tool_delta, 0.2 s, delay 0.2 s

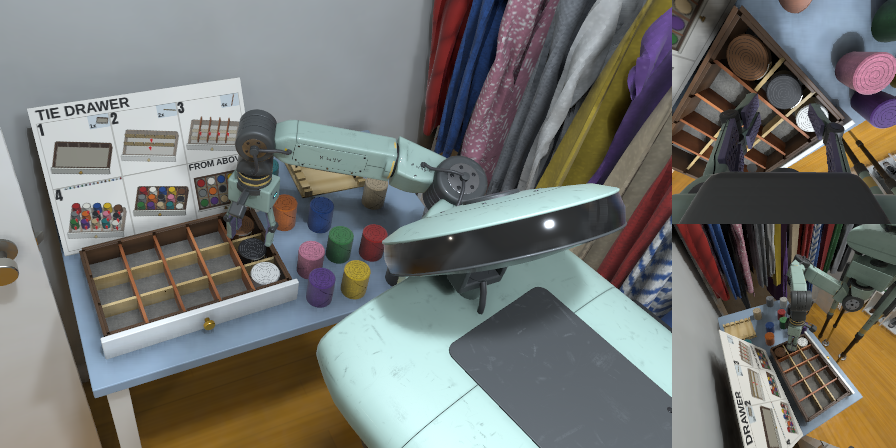R -54 954 883, -1 100 1, 94 1 -34, 63. Base. Camera 1056, 9 72 69, 99 -12 0

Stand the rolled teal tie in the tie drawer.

R573512471499500519500 B500500500
